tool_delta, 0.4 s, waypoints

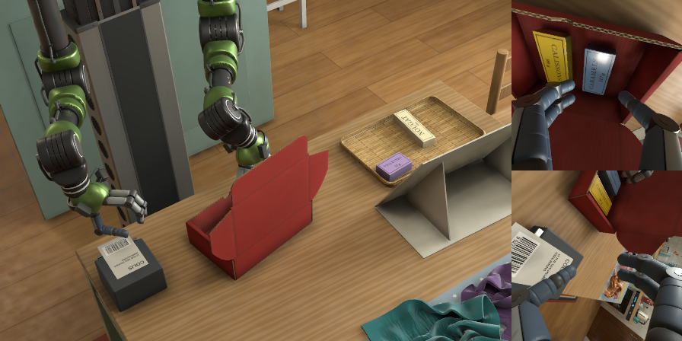R -338 1126 1053, 74 66 -14, 66 -75 -3, 54, tips 0 -36 134, 12 35 135, -12 35 135. L -67 1199 1211, 14 95 -29, 67 13 73, 63, tips 0 41 145, 12 -40 147, -12 -40 147. Base. Camera 1293, -5 68 73, 100 7 0

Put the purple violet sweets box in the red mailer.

R499500501500500500501t500500499i500500500m500500500 L481602477506481447501t500500501i500500500m500500500 B500500500
